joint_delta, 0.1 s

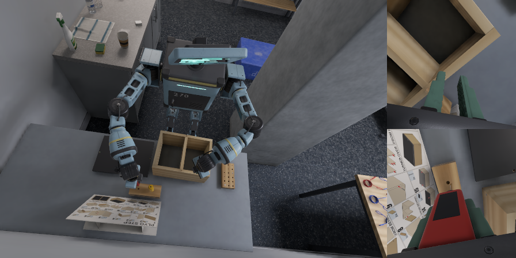R joints 106 22 -103 51 100 -83 118, 624 -234 1005, -1 0 -100, -100 1 1, 42. L joints 111 20 -107 75 -71 79 -7, 525 97 1009, -12 -7 -99, 85 51 -14, 20. Torso joints 494. Base. Camera 847 -61 2058, -49 10 -87, -7 99 15

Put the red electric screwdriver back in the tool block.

R500500500501500499500490 L500500500500500500500500 B500500500
